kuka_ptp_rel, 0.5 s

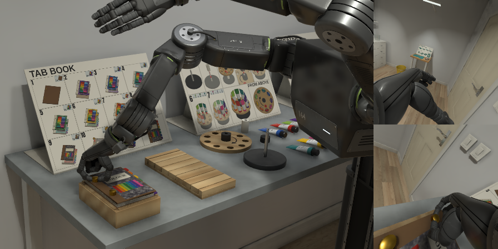R joints 99 16 -122 76 -113 67 -76, 642 -119 61, 0 0 -100, 83 -55 0, 4, tips 13 27 90, 17 50 92, 5 37 54, -8 34 48, -18 34 43. L joints 135 25 -105 89 -110 69 -38, 627 48 490, 66 -54 -53, -63 -77 0, 81, tips 13 10 103, 18 -89 104, 3 -90 105, -11 -90 102, -24 -88 86. Torso joints 708. Base. Camera 791 1031 643, -29 -89 -35, -95 30 4

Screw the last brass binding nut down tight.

R: PTP_REL {A1 1.22, A2 4.70, A3 -0.70, A4 5.31, A5 -3.51, A6 -8.77, A7 -9.66}
R: GRIP(6.7)
R: SET_thumb({thumb_x -2.7, thumb_y -13.5, thumb_z 5.8})
R: SET_index({index_x -2.8, index_y 14.3, index_z 6.9})
R: SET_middle({middle_x 0.0, middle_y 0.0, middle_z 1.4})
R: SET_ring({ring_x 0.1, ring_y -1.2, ring_z 0.7})
R: SET_little({little_x -0.3, little_y -1.1, little_z 1.2})
L: PTP_REL {A1 0.09, A2 -0.07, A3 0.04, A4 0.09, A5 0.01, A6 0.12, A7 0.09}
